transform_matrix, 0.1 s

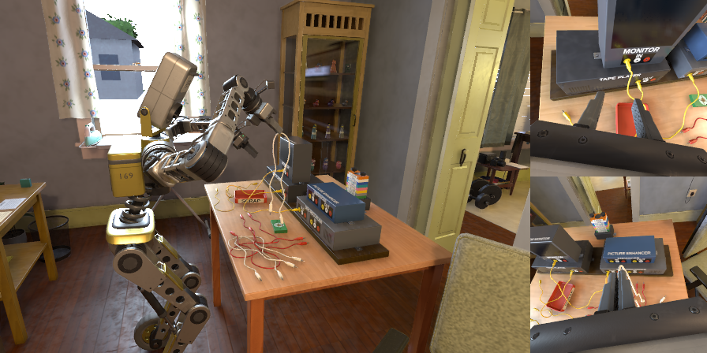R 434 -262 1226, 74 14 -66, 19 -98 0, 3. L 514 233 1015, 66 -30 -69, -42 -91 0, 44. Base. Camera 27 -1261 1409, 33 89 -31, 94 -34 2
right matrix: 0.648 0.190 0.737 0.434 0.124 -0.982 0.144 -0.262 0.751 -0.002 -0.660 1.226; gripper: 0.003
left matrix: 0.627 -0.418 0.657 0.514 -0.292 -0.908 -0.300 0.233 0.722 -0.004 -0.691 1.015; gripper: 0.044
base: 0.000 0.000 0.000

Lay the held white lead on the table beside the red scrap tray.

right matrix: 0.628 0.266 0.731 0.448 0.171 -0.964 0.204 -0.228 0.759 -0.004 -0.651 1.225; gripper: 0.004
left matrix: 0.559 -0.563 0.609 0.487 -0.385 -0.827 -0.410 0.261 0.734 -0.005 -0.679 1.023
